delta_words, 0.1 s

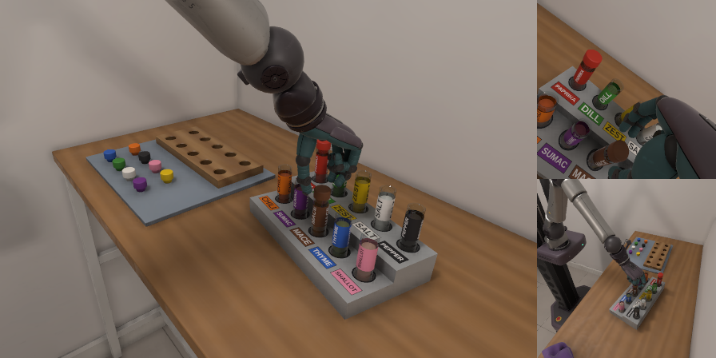R 93 305 549, 0 100 0, 83 0 55, 45, tips 14 17 124, 24 76 125, 6 77 125, -10 41 63, -22 39 57. Base. Camera 435, 1 48 88, 100 -2 0

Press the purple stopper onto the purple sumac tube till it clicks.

R left 43 up 21 away 20 tipaway 0 close 1t501501500i500500500m500500500r500500502l501499501
